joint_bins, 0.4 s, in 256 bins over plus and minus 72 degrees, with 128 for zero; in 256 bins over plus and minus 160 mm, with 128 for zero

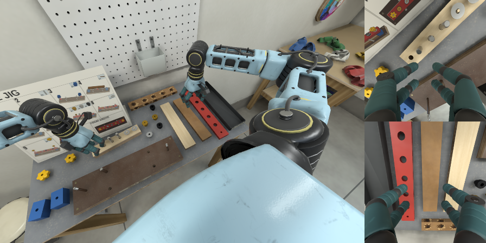R joints 63 82 -67 113 85 -88 -50, 412 -373 121, 0 0 -100, 16 99 0, 63, tips 19 -40 131, 19 40 131, -19 40 131, -19 -39 131. L joints 104 24 -119 90 -76 68 -80, 489 88 95, -1 0 -100, -77 -64 1, 24, tips 19 20 131, 19 -20 131, -19 -20 131, -19 20 131. Torso joints 688. Base. Camera 109 -48 577, 43 -37 -82, -64 -76 0

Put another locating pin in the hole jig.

128 128 128 128 128 128 128 144 128 128 128 128 128 128 128 128 128 128 128 128 125 125 129 122 128 128 125 56 128 128 128 128 128 128 128 128 128 128 128 128 128 128 128 128
